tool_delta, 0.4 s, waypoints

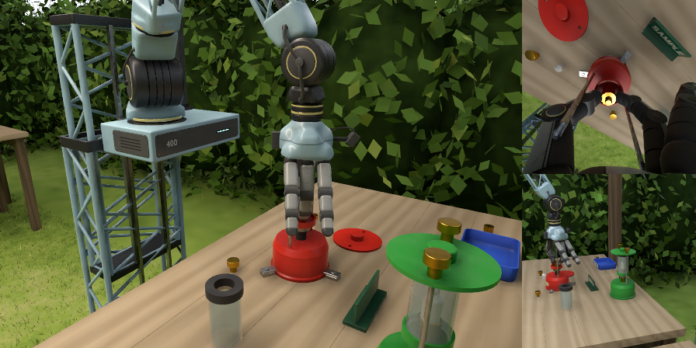R 85 287 682, 0 100 1, -1 1 -100, 21, tips 0 -24 175, 30 120 161, 0 20 178, -30 121 160. Camera 426, 0 31 95, 100 0 0

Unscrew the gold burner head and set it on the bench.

R500500500500500432485t500527488i500489508m500458477r500487509
